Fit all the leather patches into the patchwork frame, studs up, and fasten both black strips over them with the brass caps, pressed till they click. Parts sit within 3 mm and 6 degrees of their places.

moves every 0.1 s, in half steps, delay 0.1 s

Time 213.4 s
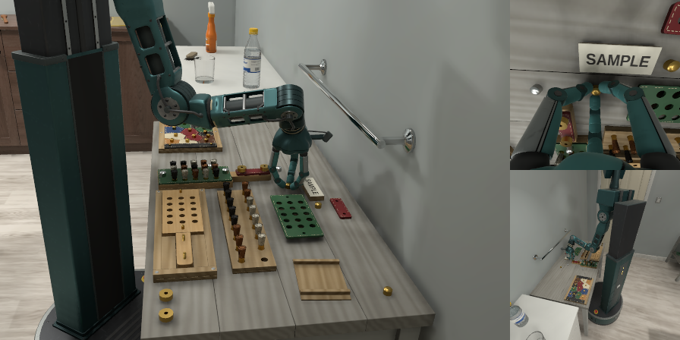C526 R528640527500600501470501405013t500487653i514508653m487508653e458589521

Ri489494494m511494494
Rt500508496
hold
R501500498t500507497i491495496m509495496
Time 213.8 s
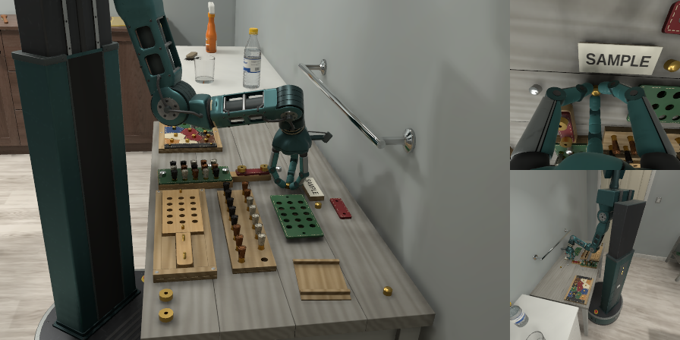C526 R528641527500600500470500405011t500488652i513507652m488507652e457589521

R500496500
R500486500t500506497i492495496m508495496
R499474502
R499452506
R492436516500496500500m508496496
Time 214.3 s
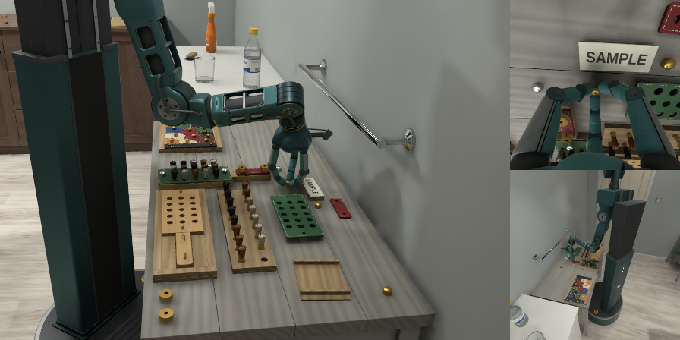C526 R527637527500600500470500405011t500487652i513508652m488507652e458589521

R476430544500490500500
R458438573500482500500
R444462597500476500500
R437486609499474502500
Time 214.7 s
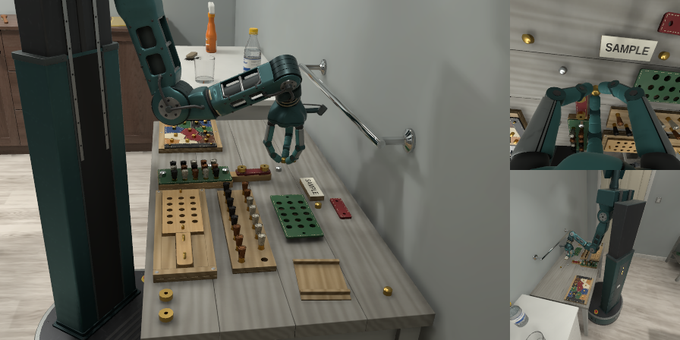C526 R523624536500600500477500403011t500487652i513508652m488507652e457590523

R431498610499474502500
R428500608502474501500
R426502607502474501500
R424502606502474501500
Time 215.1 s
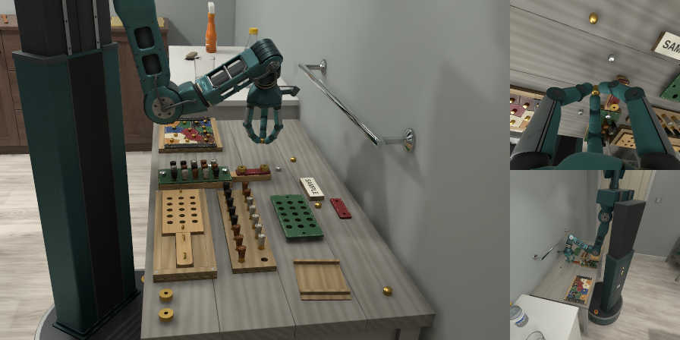C526 R508622559500600499496499400011t500487652i513508652m488507652e449591528

R420502606502474501500
R418500605502474501500
R416500601502474501500
R415500598503476502500
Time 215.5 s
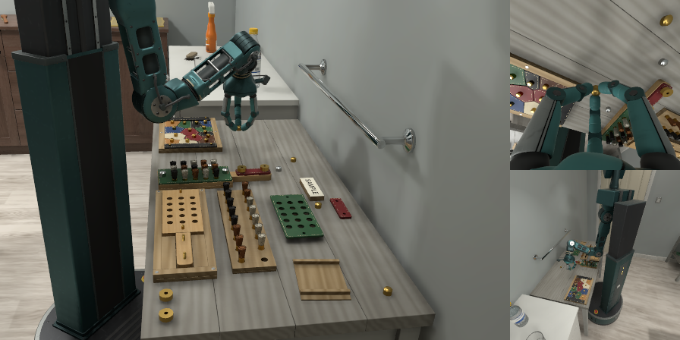C526 R492622581500600499515499401011t500487652i513508652m488507652e444592531

R412502596502476501500
R409502597502474501500
R407500596502474501500
R405500592502474501500
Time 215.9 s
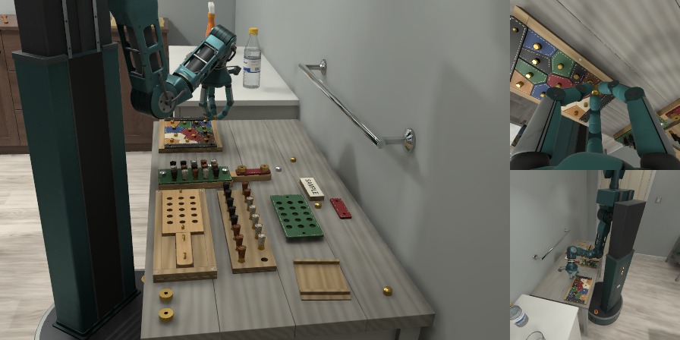C526 R470622604500600499535499406011t500487652i513508652m488507652e443591539

R402500588502474501500
R402502586502474501500
R402508581503476502500
R406518574502478501500
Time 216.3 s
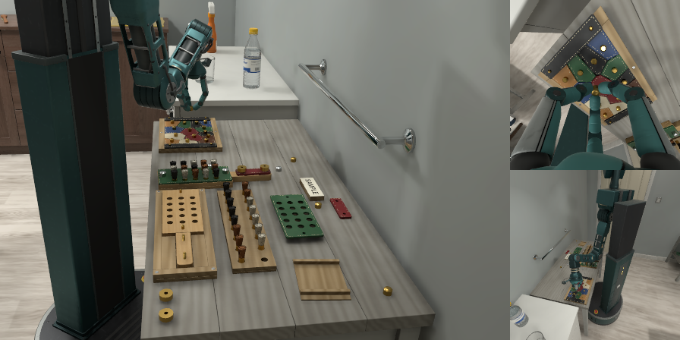C526 R452622620501600499550499414011t500487652i513508652m488507652e442589547

R427536556502482501500
R452550537502488501500
R478546517502494501500
R494532506
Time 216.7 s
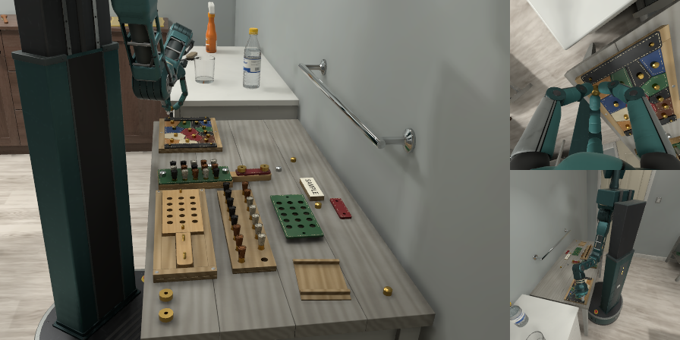C526 R436629632501600499561499421011t500487652i513508652m488507652e439587555

R502516501
R503506499
hold
hold
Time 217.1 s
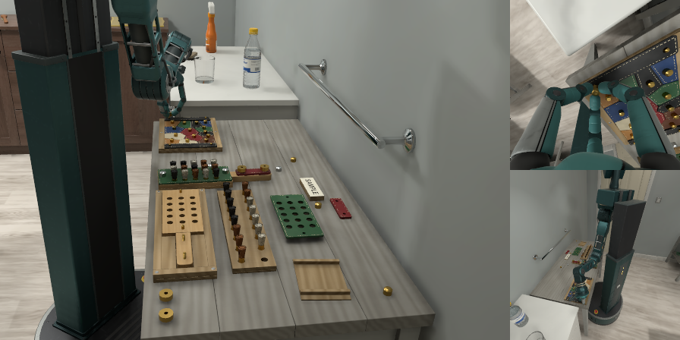C526 R436634633500600500562500422011t500487652i513508652m488507652e438587554

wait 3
R498502499
R498504499
R498506499
R500506500t500505498m508496496
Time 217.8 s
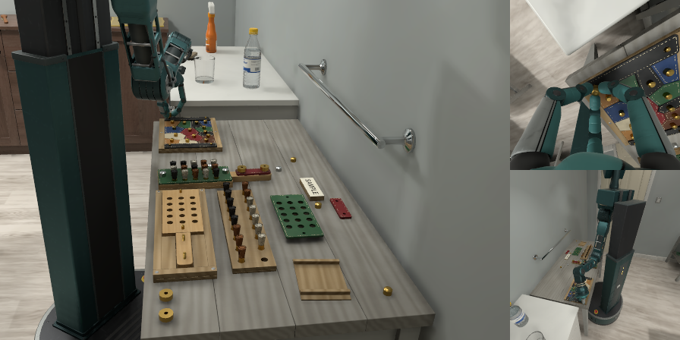C526 R436634633500600500562500421011t500487652i513508652m488507652e438587554

R500506500
R500506500
R500506500
R500506500
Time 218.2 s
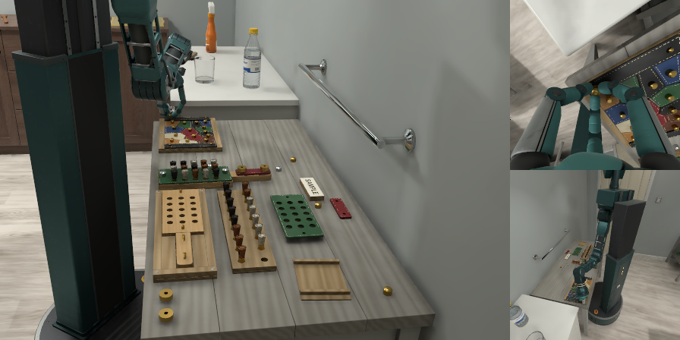C526 R435635633500600500562500421011t500487652i513507652m488507652e438587554

hold
hold
Rt500503499i496498498m504498498
R501500498t500501500i499500500m501500500
R501498498t500499500i501500500m499500500
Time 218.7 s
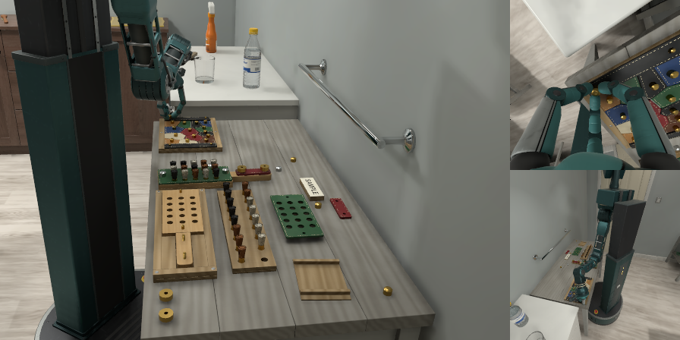C526 R435636633500600500562500421012t500487652i513507652m488507652e438587554

R501498498t500498500i501501500m499501500
R502492501t500498500i502501500m498501500
R502488501t500497500i503501500m497502500
R502484501m498501500
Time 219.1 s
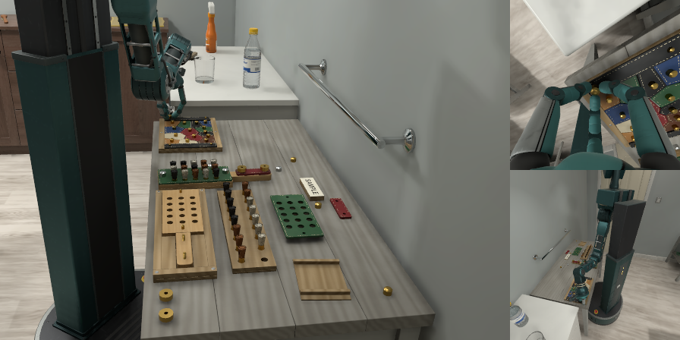C526 R436635633500600500562500422016t500484653i514508652m486508652e438587554

R500484500t500497500i501501500m498501500
R500488500
hold
hold
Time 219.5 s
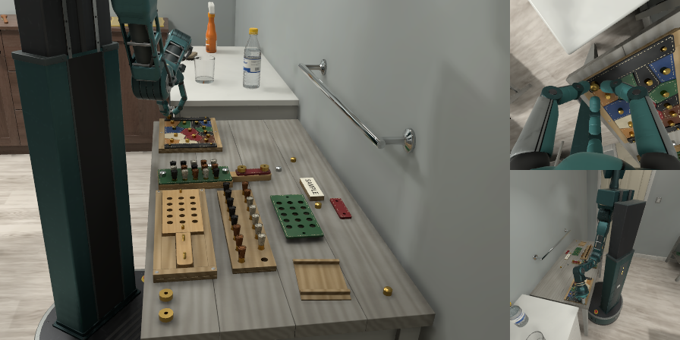C526 R436632633500600500562500421021t500481653i516509652m484509652e438587555

hold
Rt500506499i496498500m504498500
hold
R500502500t500506500i496498500m504498500
Rt500505500i496497500m504497500
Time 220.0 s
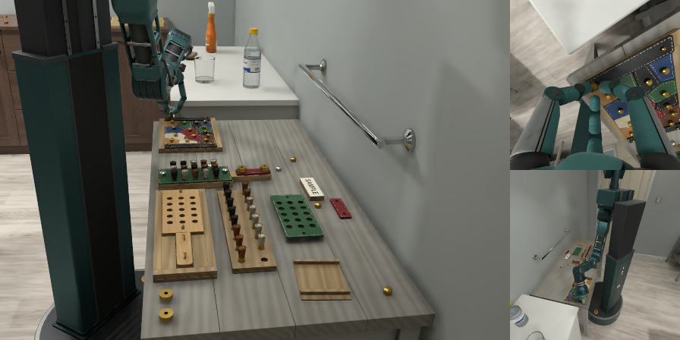C526 R436632633500600500562500421014t500486652i514508652m486508653e438587555

Rt500504500i496498500m504497500
Rt500505500i496497500m504497500
Rt500505500i495497500m505497500
Rt500505500i495497500m505497500
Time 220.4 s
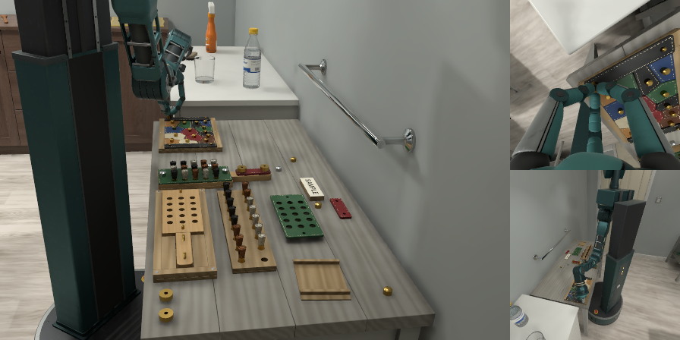C526 R436632633500600500562500421004t500491652i509505653m491505653e438587555

Ri495497500m505497500
Rt500504499i496498498m504497498
Rt500506497i494496496m507496496
hold
R500502500t500506497
R500504500i494496497
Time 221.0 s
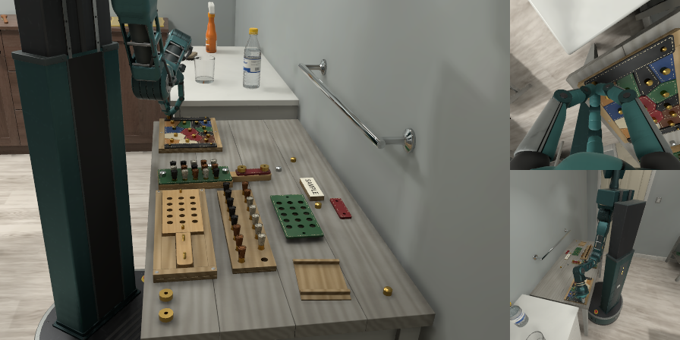C526 R436632633500600500562500421000t500493653i507504653m493504653e438587555

R500506500
R500510500
R501516503t500508496i491495495m509495495
R501520503
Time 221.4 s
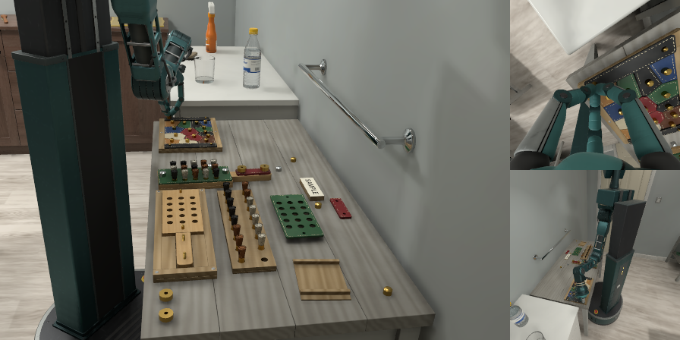C526 R436633633500600500562500421000t500493653i507504653m493504653e438587555

R500526504
R501528505
R500530507
hold
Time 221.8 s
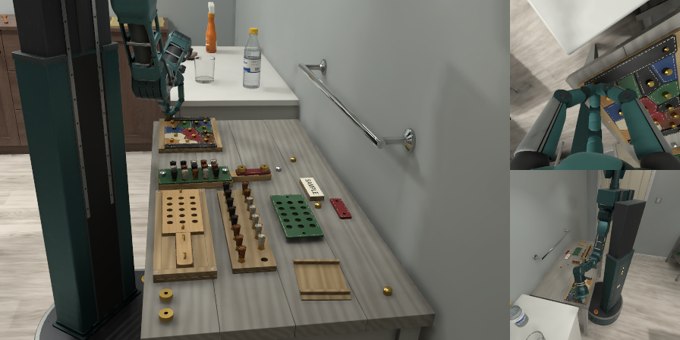C526 R436633633500600500562500421000t500494653i507504653m492504653e438587555

R501526505
R501518503
R501506503
R502496501
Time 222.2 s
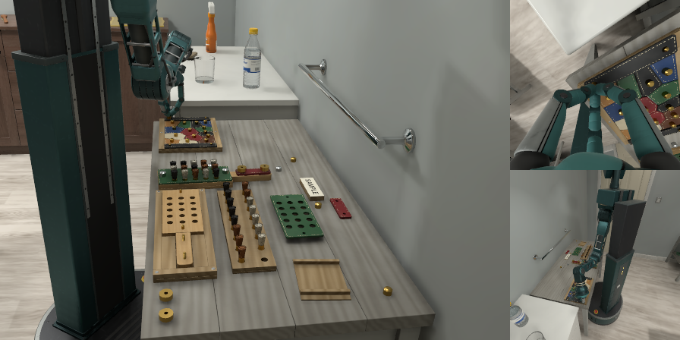C526 R436633633500600500562500421000t500494653i507504653m493504653e438587555

R500490500
hold
Rt500509496i490494494m510494494
Ri489494494m511494494
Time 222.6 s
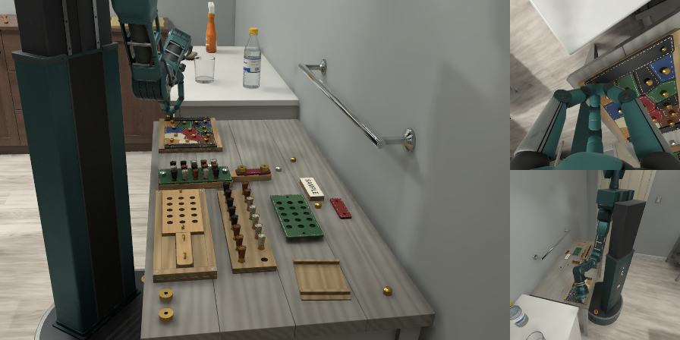C526 R436632633500600500562500421000t500494653i507504653m493504653e438587555

Rt500510495i488493493m512493493
R502494501t500508496i491495494m510494494
R503484499t500497498i500500497m500500497
R512470491500506500500t500485499i511507499m489507499
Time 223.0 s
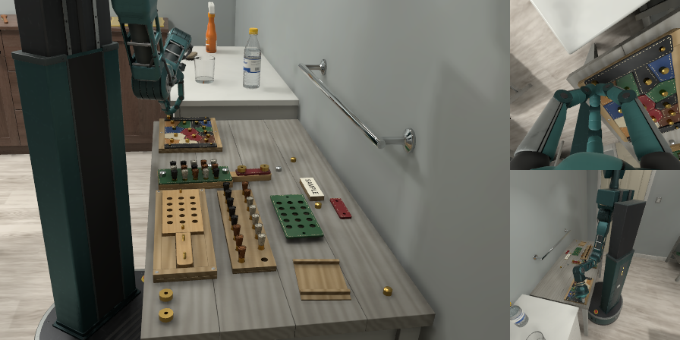C526 R436631633500600500562500421000t500493653i507504653m493504653e438587555

R530460478500514500500t500482500i515509500m485509500
R555464463499524502500t500485500m486508501
R580478448499534502500
R596490437499542502500
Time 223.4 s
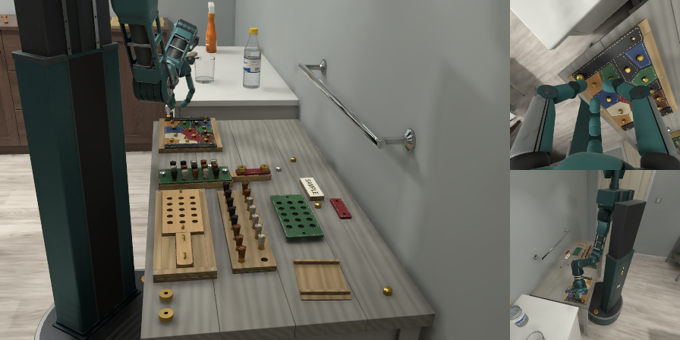C526 R444624627499600500551500414030t500476652i520512652m480512652e440588552

R602500431499546502500t500499500
R605504430500548500500
R605508430500548500500
R605508430499548502500
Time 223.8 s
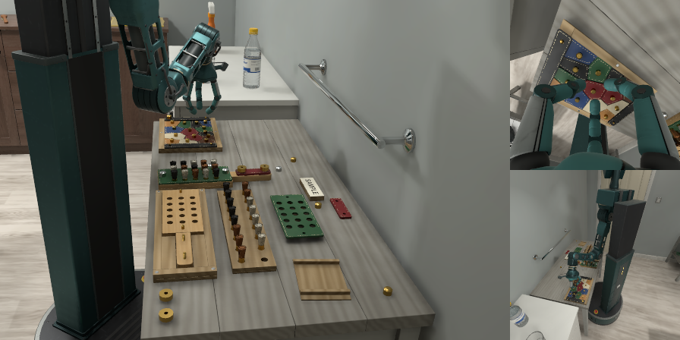C526 R466623613498600501520501402034t500475652i522513653m478513653e443590542

R607508431498548503500
R607508431498548503500
R607510431499548502500
R605508430497548501500
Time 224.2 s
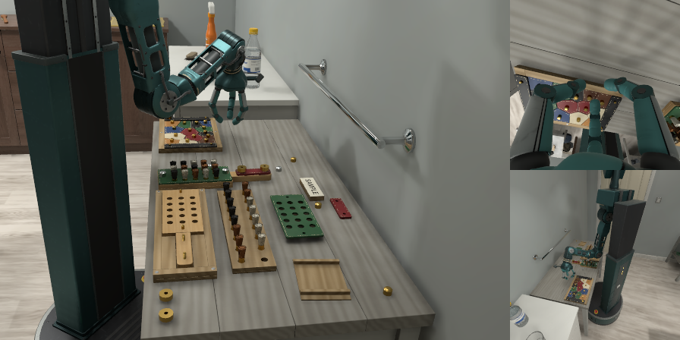C526 R488625598495600502484501401034t500475652i522513653m478513653e445591536

R606506428497548501500
R608502430498548499500
R607500431498546496500
R604498432498546492500
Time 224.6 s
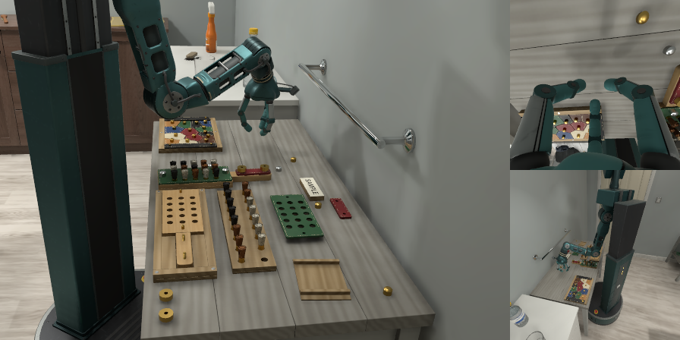C526 R511626583495600503451500413034t500475652i522513653m478513653e450590534

R600502434499546486500
R585514444499538486500
R561534460500528488500
R537544478501516491500
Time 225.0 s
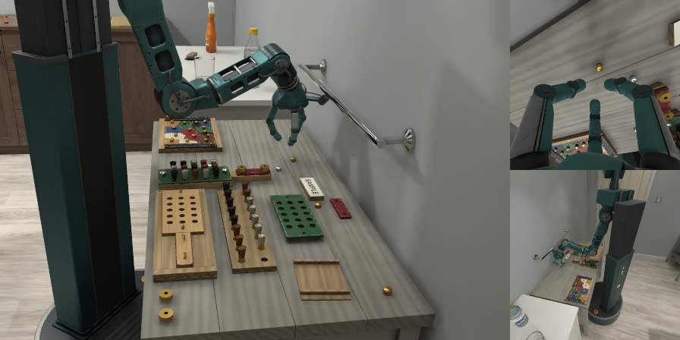C526 R531628570503600503427504431034t500475652i522513653m478513653e456589533

R514538492
R503522499499502497500
R500510500
hold
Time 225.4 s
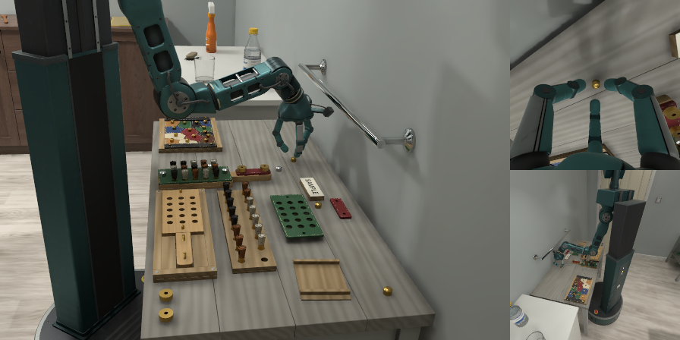C526 R534635568506600503424507436034t500475652i522513653m478513653e456589532

hold
hold
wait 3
R499510502498500503500t500504500i495497500m505497500
R499522502496500507500
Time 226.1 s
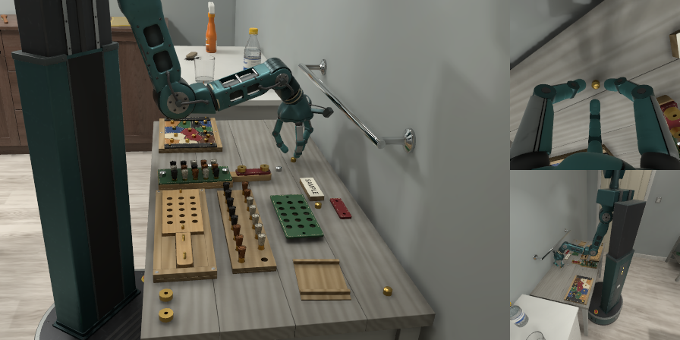C526 R534635568506600503424506436034t500475652i522513653m478513653e456589532

R501526503497500510500t500504500
R502522501498500508500t500504500i495497500m505497500
R500518500t500504500i495497500m505497500
R500512500t500504500i495497500m505497500
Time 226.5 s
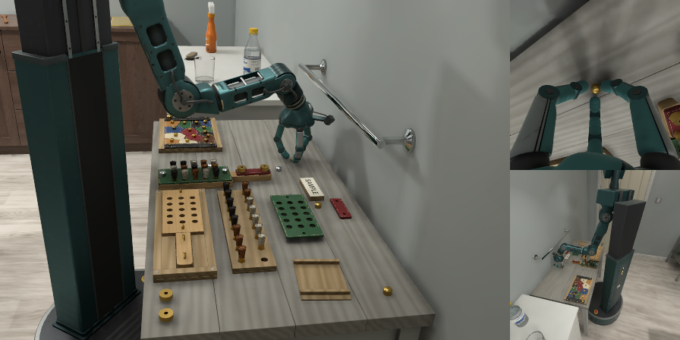C526 R534640568500600500424500435022t500480652i516509653m484509653e458589533

R500506500t500504501i495497500m505497500
Rt500504500i495497500m505497500
R500504500t500505500i499500500m501500500
R500504500499500502500t500502499i497498498m503498498
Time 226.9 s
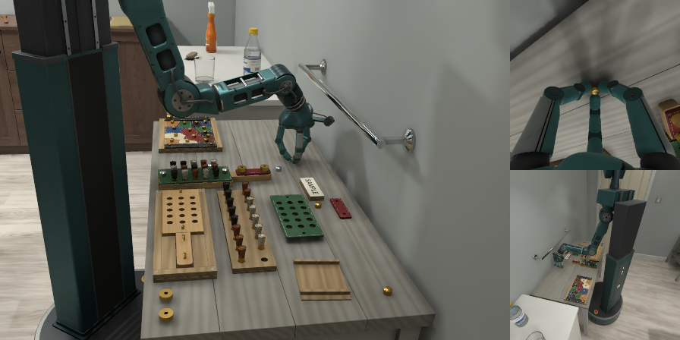C526 R534640568501600500424501435013t500484653i513507653m487507653e459588534

Rt500504498i493496496m507496496
Rt500507496i489494494m511494494
Rt500509496i487493493m513493493
hold
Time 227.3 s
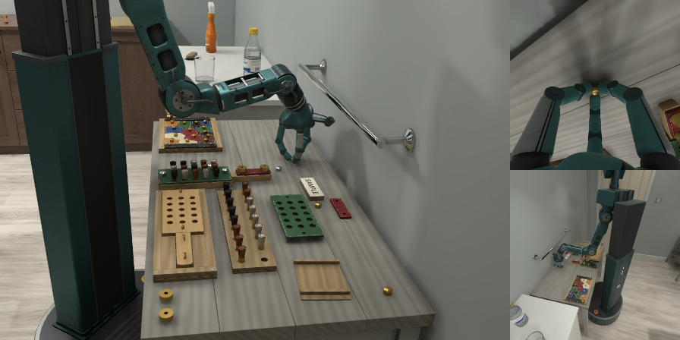C526 R534641568500600500424500435011t500486652i512507652m488507652e459588534

Rt500508496i489494494m511494494
R500500500t500507497
R500496500i490494495m510495495
R500488500
R497474501t500506497i490495495
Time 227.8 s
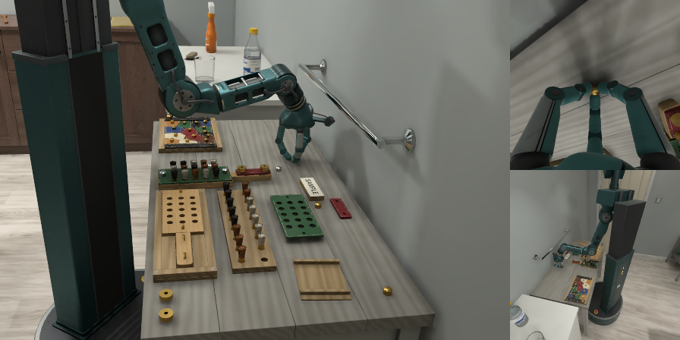C526 R534640568500600500424500435011t500486652i512507652m488507652e459588534

R490452501500498500500m509495495
R475436503501494503500
R441436509503486507500
R409446515502478508500
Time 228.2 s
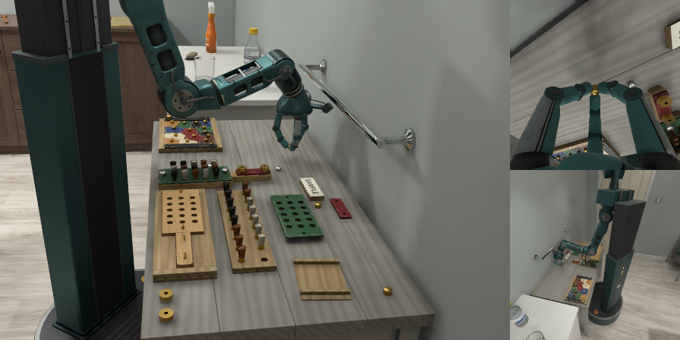C526 R530629569499600501426500433011t500486652i512507652m488507652e458589534

R384470521501472505500
R372492526501468503500
R369500531500464500500
R371498532499462497500
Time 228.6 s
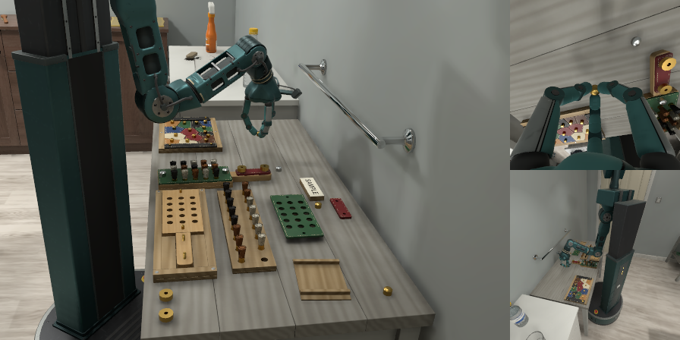C526 R502624574497600501444499417011t500486652i512507652m488507652e442592529

R374500531500462496500
R382510529500464496500
R408530524501474498500
R440548515500482500500
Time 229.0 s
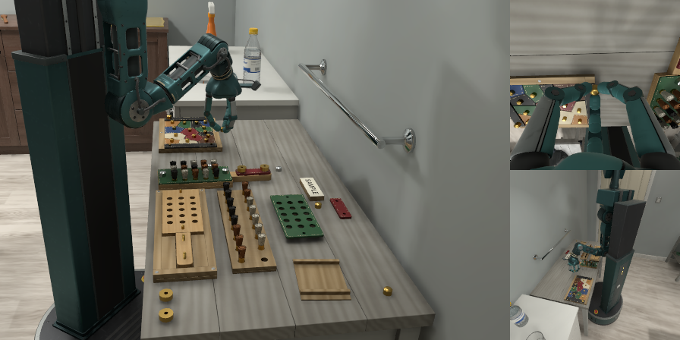C526 R478626580501600500466500406011t500486652i512507652m488507652e429592519

R470546507
R489534503
R497518501
R500506500
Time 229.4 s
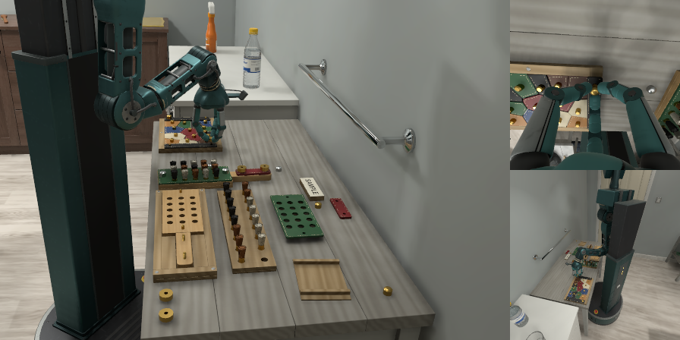C526 R474633581500600500470500405011t500486652i512507652m488507652e427592516

Ri491495495m509496495
hold
Rm509496496
hold
hold
